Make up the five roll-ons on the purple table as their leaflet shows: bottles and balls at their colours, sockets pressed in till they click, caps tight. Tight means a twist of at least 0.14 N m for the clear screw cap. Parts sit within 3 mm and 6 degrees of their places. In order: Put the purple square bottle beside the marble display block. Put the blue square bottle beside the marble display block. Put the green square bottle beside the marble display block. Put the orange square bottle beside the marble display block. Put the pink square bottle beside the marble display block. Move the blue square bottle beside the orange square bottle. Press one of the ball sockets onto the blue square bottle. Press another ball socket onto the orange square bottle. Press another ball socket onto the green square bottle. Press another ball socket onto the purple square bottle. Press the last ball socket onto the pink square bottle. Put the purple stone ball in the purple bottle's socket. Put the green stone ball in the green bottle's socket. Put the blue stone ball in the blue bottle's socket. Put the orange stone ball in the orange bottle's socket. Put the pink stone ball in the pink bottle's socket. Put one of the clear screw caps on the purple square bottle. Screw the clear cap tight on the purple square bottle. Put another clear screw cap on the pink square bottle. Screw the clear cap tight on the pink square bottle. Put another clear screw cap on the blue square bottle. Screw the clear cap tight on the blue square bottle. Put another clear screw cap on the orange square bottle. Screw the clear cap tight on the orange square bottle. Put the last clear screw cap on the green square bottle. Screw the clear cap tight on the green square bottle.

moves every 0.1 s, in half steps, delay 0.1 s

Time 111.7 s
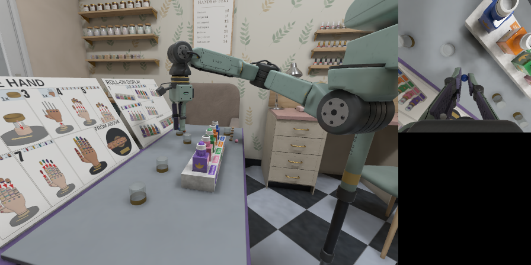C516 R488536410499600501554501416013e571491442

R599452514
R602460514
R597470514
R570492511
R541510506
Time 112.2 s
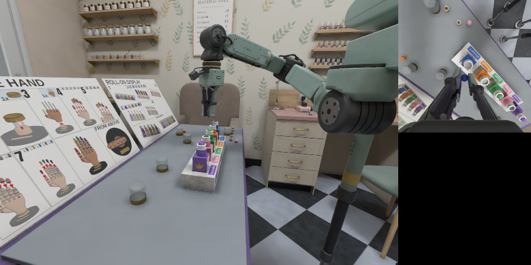C516 R511527413499600500554501416013e592488444

R520510502
hold
R500500500500500500500
hold
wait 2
R500508500
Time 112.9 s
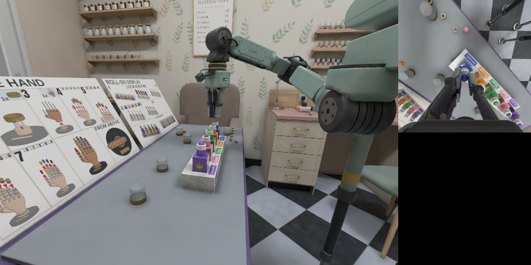C516 R515528414500600500554500416013e597489445

R500516500
R500516500
R500512500
R500508500
hold
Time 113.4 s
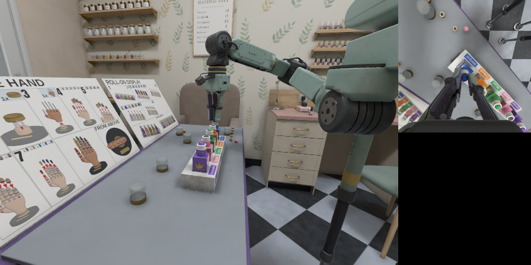C516 R515531414500600500554500416013e597491445

hold
hold
R500500500500500500511
hold
hold
hold
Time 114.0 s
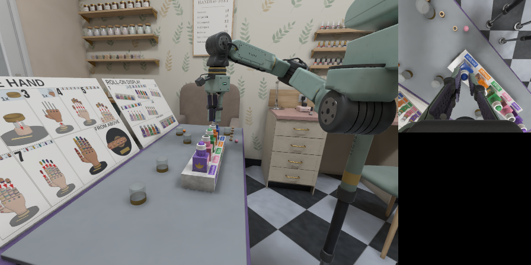C516 R515532414500600500554500416019e597491445

hold
hold
R499488501500500500505
R497466503
R484464523
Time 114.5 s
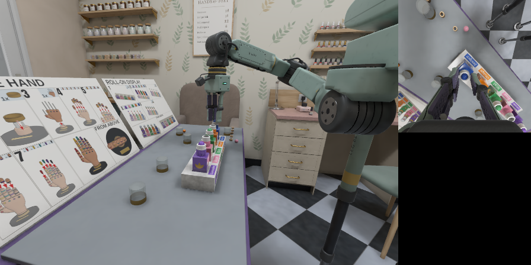C516 R515531414500600500554500416025e597491445

R462480558
R446504581e474492498
R442520588e472486495
R443528586e467502499
R443536586e459518503
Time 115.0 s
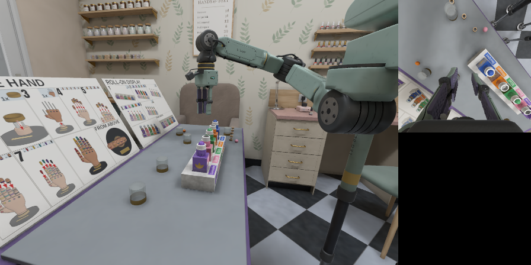C516 R503529432501600499554499416029e589488444

R443542586
R443544586
R444544582
R446548581
R454546569
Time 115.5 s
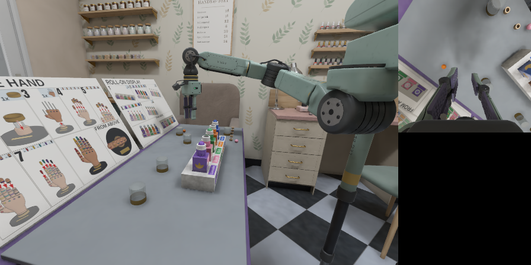C516 R488540455501600499554499416029e574495444

R467536549
R481524529
hold
R497502503
hold
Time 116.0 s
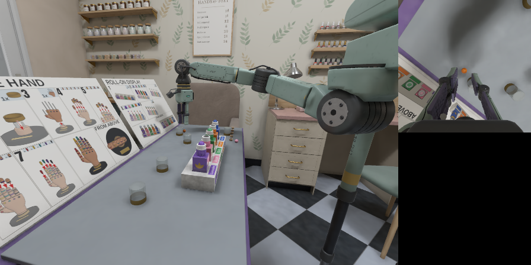C516 R481547465501600499554499416029e568499444

hold
R500524500
R500544500
R500550500
R500540500
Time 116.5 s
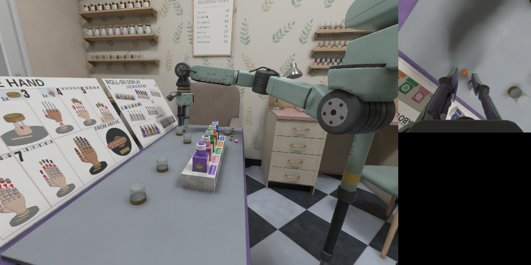C516 R481552465500600500554500416029e569501444

R500524500
hold
hold
R500498500500500500470
hold
